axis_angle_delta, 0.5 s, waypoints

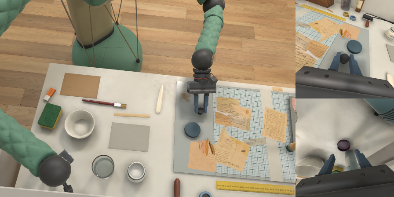R 664 -668 54, -36 -3 -93, 10 -100 -1, 63. L 849 -93 43, 66 -50 -57, -60 -80 1, 27. Camera 962 -575 1020, -27 32 -91, 65 76 7

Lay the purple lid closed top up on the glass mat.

right position: -0.3 -0.3 0.0; rotation: -0.45 -0.38 0.81 0.6
left position: 0.0 0.0 -0.2; rotation: 0.95 0.30 -0.02 0.5; gripper: 2.4
